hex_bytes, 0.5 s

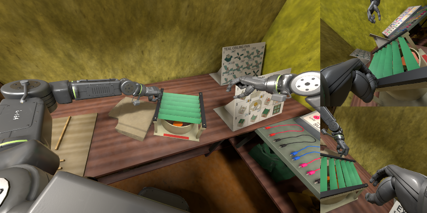R 313 326 362, -27 94 20, -47 -31 82, 25, tips 13 20 104, 20 58 105, 6 58 105, -9 34 55, -18 33 50. L -10 457 443, 29 95 12, -89 32 -34, 0, tips 18 -37 67, 15 -39 104, 5 -37 63, -8 -34 55, -19 -32 50. Base. Head 14 49. Camera 1416, 0 75 66, 100 0 0

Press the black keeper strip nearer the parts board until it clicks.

8007FB7FD800800800AE8800800800800800800800800800800800800800800800803836899800800800FFF800800800800800800800800800800800800800800800800800800800800
